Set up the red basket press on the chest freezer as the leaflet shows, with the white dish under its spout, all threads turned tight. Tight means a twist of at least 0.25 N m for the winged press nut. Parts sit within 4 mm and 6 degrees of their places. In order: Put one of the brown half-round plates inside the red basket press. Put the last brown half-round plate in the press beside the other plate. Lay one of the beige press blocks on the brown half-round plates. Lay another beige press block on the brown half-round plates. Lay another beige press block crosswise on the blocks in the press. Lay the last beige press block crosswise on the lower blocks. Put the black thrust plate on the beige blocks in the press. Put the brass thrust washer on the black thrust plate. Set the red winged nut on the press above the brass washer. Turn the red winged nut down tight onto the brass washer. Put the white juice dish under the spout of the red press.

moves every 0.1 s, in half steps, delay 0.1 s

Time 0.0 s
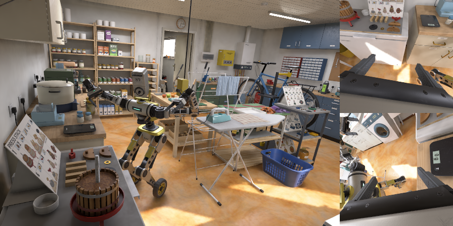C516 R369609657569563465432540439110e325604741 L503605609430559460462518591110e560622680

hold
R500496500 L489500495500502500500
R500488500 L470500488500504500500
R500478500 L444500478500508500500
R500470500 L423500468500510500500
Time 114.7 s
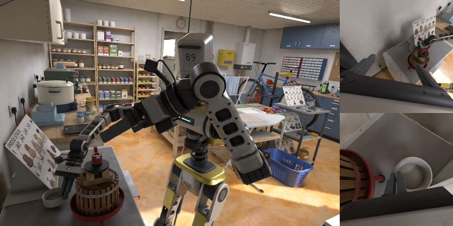C516 R401652428490580441401500517006e422588531 L471548356422559517534518592110e554571369

R540506585
R538508586
R540510585e517490580
R546510580e520488574
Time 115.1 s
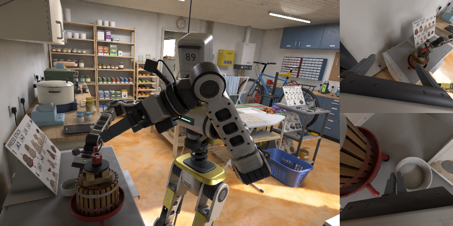C516 R410653447490580441401500517006e425586549 L471548356422559517534518592110e554571369

R559510560
R570510539
R561508520
R543504506
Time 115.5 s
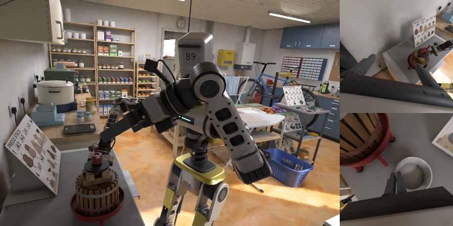C516 R423655458490580441401500517006e428586558 L471548356422560517534518592110e554571369

R522502499
R508500499
hold
hold
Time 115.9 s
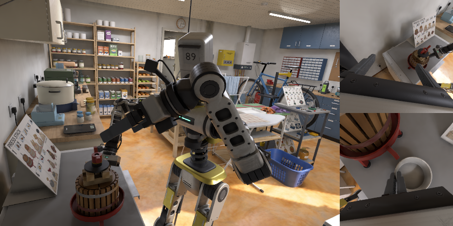C516 R427655458490580441401500517005e429587558 L471548356422560517534518592110e554571369

R504504485501500504500
R508506469501500506500
R513506460503500506500
R515504462
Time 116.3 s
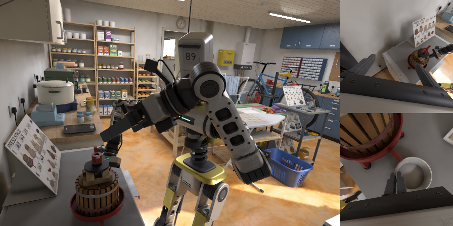C516 R428656454488581442401497516005e427589553 L471548356422560517534518592110e554571369

R514502472500500502500
R508504483500500502513
R503504492
hold
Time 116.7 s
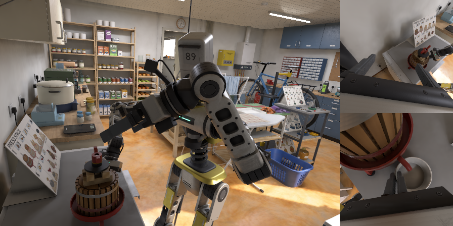C516 R431657448487581443401496516018e426592548 L471548356422560517534518592110e554571369

hold
hold
hold
R503486510e498482512
R505468523e502476526
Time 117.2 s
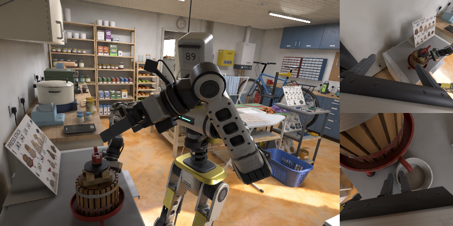C516 R431656449487581443401496516018e426590548 L471548356422560517534518592110e554571369

R505448538e509472547
R503436552500500500540e517466562
R499430563500498500540e525454575
R493430568500498500540
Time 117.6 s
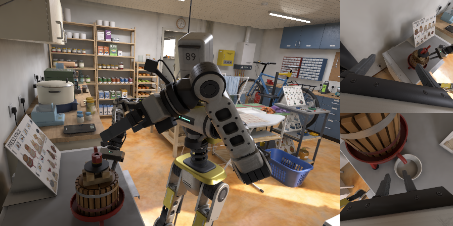C516 R432643460487581442401495516058e429583561 L471548356422559517534518592110e554571369

R491434568500500500522
R491440566
R491454550
R492470531
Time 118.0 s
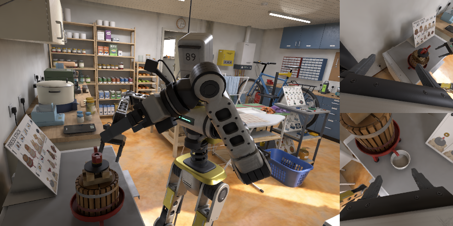C516 R430630473487581442401496516080e439577577 L471548356421559517534518592110e554571369

R496486515
hold
R500500500
hold
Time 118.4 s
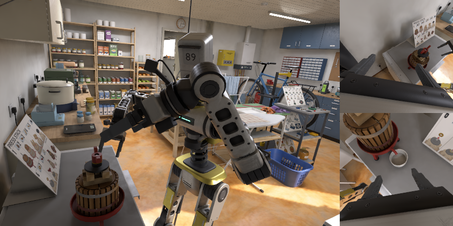C516 R430628475487581442401496516080e441576579 L471548356422560517534518592110e554571369

hold
hold
hold
hold
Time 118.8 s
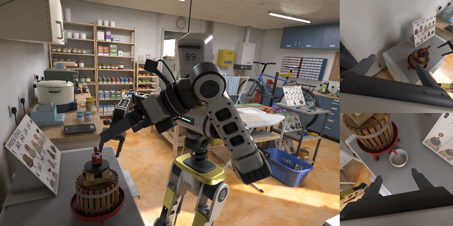C516 R430628475487581443401496516080e441576579 L471548356422560517534518592110e554571369

hold
hold
hold
hold
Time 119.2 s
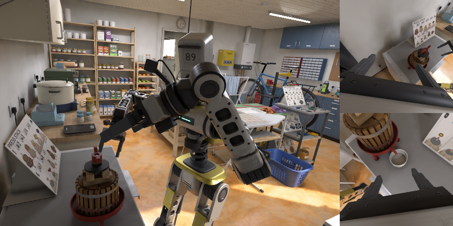C516 R430628475487581443401496516080e441576579 L471548356422560517534518592110e554571369

done
